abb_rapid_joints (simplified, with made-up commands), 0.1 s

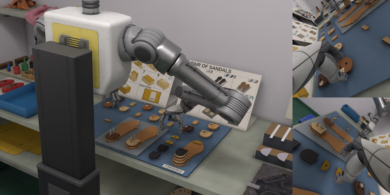R joints 21 56 -57 121 66 -49 -36, 415 -175 71, 1 0 -100, 1 100 0, 73, tips 11 6 134, 26 95 136, 7 96 136, -11 43 71. L joints 33 51 -52 82 98 -57 -75, 562 304 28, 0 0 -100, 0 100 0, 46, tips 13 -19 134, 26 -81 136, 6 -81 135, -11 -43 66. Torso joints 912. Base. Camera -1089 -947 989, 78 48 -41, 53 -85 3
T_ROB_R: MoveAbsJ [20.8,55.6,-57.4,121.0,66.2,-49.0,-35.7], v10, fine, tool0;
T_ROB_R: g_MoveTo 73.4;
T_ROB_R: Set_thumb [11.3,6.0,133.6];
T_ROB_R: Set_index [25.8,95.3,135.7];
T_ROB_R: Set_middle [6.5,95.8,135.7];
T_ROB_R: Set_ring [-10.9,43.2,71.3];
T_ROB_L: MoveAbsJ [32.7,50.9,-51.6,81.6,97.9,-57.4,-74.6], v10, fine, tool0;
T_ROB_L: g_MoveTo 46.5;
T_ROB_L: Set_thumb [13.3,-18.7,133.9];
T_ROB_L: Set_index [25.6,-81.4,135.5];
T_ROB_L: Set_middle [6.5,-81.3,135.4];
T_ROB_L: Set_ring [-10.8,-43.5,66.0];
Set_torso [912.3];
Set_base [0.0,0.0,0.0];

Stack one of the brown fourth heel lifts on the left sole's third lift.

T_ROB_R: MoveAbsJ [24.8,57.2,-56.3,113.8,76.8,-48.4,-44.7], v400, fine, tool0;
T_ROB_R: Set_thumb [11.7,5.3,133.5];
T_ROB_R: Set_index [25.8,95.5,135.7];
T_ROB_R: Set_middle [6.5,96.0,135.7];
T_ROB_R: Set_ring [-10.9,43.2,71.4];
T_ROB_L: MoveAbsJ [32.2,53.0,-51.7,87.2,96.6,-56.7,-70.4], v300, fine, tool0;
T_ROB_L: g_MoveTo 31.9;
T_ROB_L: Set_thumb [14.3,-41.7,129.9];
T_ROB_L: Set_index [24.6,-69.8,133.6];
T_ROB_L: Set_middle [6.1,-69.7,132.4];
T_ROB_L: Set_ring [-10.8,-44.5,63.0];
Set_base [0.0,0.1,0.0];
